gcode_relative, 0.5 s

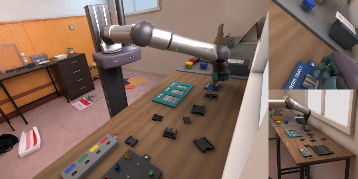R 536 398 12, 0 -1 -100, -34 94 0, 9, tips 18 30 107, 18 62 108, 6 45 63, -10 42 56, -22 42 51. Base. Camera 927 -310 404, -80 39 -46, 50 86 -13

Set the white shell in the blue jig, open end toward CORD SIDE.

G91 G1 X-0.2 Y-3.1 Z-3.1 A0.3 B-0.6 C0.4 S0.0
